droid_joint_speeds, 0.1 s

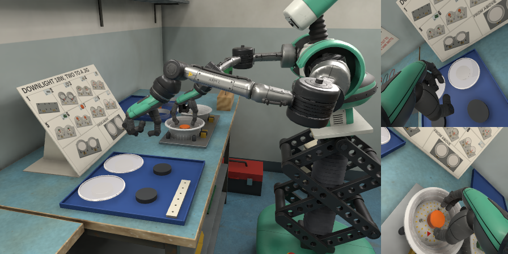R joints 101 -2 -92 79 50 -83 84, 552 153 845, 1 -1 -100, 100 0 1, 48, tips 15 16 124, 23 79 125, 7 79 126, -10 40 66, -22 39 60. L joints 82 78 -60 91 72 -65 24, 591 469 904, -1 0 -100, -98 -18 1, 14, tips 17 -26 106, 18 -68 108, 6 -44 74, -10 -40 66, -21 -39 59. Torso joints 159. Base. Camera 279 1169 1229, 22 -91 -36, -97 -24 0

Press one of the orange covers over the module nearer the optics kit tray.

[0.00, 0.00, 0.00, 0.00, 0.00, 0.00, 0.00, 0.50, 0.000, 0.000, 0.000, 0.000, 0.000, 0.000, 0.000, 0.000, 0.000, 0.000, 0.000, 0.000, 0.000, 0.000, 0.000, 0.00, 0.00, 0.00, 0.00, 0.00, 0.00, 0.00, 0.85, 0.000, 0.000, 0.000, 0.000, 0.000, 0.000, 0.000, 0.000, 0.000, 0.000, 0.000, 0.000, 0.000, 0.000, 0.000, 0.000, 0.000, 0.000, 0.00]
